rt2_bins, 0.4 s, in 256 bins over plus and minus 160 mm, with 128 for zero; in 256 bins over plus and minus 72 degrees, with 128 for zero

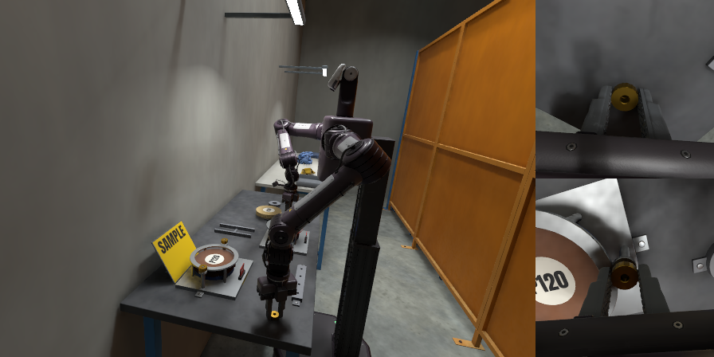R 262 -78 101, 0 -1 -100, -17 -98 1, 27. L 214 536 19, 0 0 -100, -87 -50 0, 27. Base. Camera 134 1224 624, 18 -95 -25, -98 -20 7

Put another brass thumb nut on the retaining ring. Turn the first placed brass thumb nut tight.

0 128 128 128 128 128 128 255 128 128 153 128 128 129 255 128 128 128
